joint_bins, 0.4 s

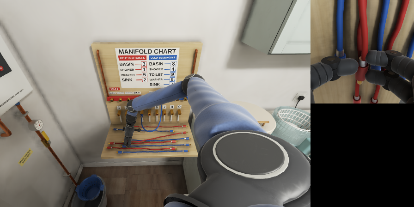R joints 68 55 -101 81 -48 -1 -20, 770 -470 27, 11 19 -98, -69 72 6, 9, tips 0 -17 158, 15 13 160, -15 15 160. Torso joints 937. Base. Head -48 37. Camera 116 -75 967, 53 -59 -60, -74 -67 0

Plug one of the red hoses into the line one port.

123 134 133 160 128 103 165 0 128 128 128 128 128 128 128 128 128 128 128 128 128 128 128
